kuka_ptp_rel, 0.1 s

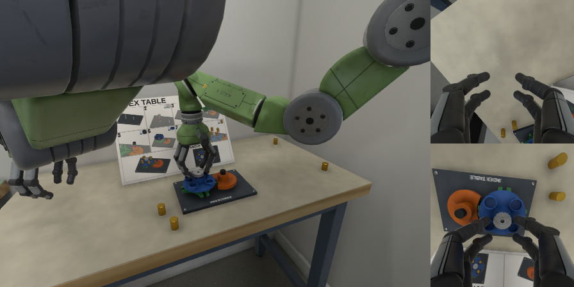R joints -24 3 23 81 129 136 69, 460 -28 888, 0 0 -100, 11 99 0, 39, tips 19 -27 147, 18 27 147, -18 27 147, -18 -27 147. L joints 15 7 41 55 133 130 -104, 542 322 922, 0 0 -100, 74 -67 0, 43, tips 18 30 146, 18 -30 146, -18 -30 146, -18 30 146. Torso joints 804. Base. Camera -24 217 1183, 78 -51 -37, -56 -83 -3

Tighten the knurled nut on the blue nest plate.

R: PTP_REL {A1 -0.54, A2 -0.48, A3 1.36, A4 -1.16, A5 0.26, A6 -0.41, A7 -11.62}
R: GRIP(38.6)
L: GRIP(43.9)
